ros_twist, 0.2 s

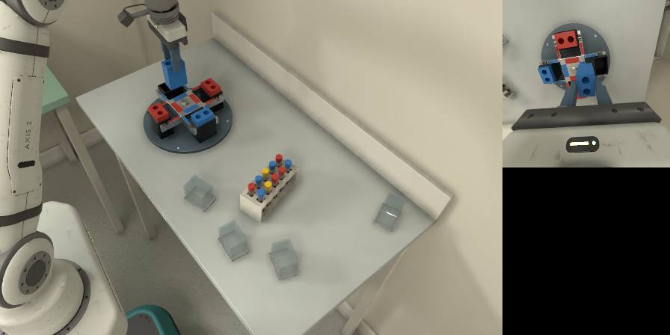R 514 382 175, 0 0 -100, -3 100 0, 32. Base. Camera 230 -432 818, 33 52 -79, 85 -53 1

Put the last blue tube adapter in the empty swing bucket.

twist: {linear: {x: -0.017, y: 0.138, z: -0.047}, angular: {x: -0.01, y: -0.03, z: 0.20}}
gripper: {position: 0.023}
cmd_vel: {linear: {x: 0.000, y: 0.000}, angular: {z: 0.00}}
